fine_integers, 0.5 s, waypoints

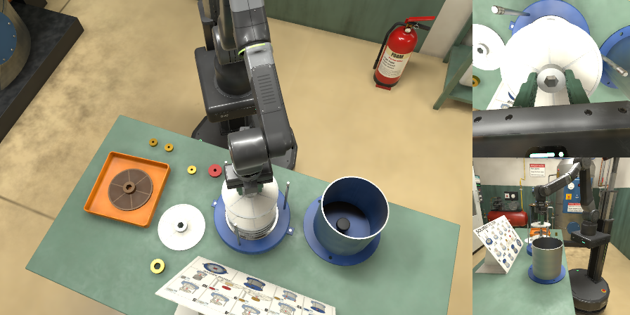R 540 -56 239, 0 0 -100, 5 100 0, 39. Base. Camera 917 -111 1170, -45 4 -89, 20 98 -6
54001,-5565,23906,-860,-31356,-70,3950,0,0,0

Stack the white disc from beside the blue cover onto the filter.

53982,-5517,20293,-774,-31376,-14,2348,13,-12,0
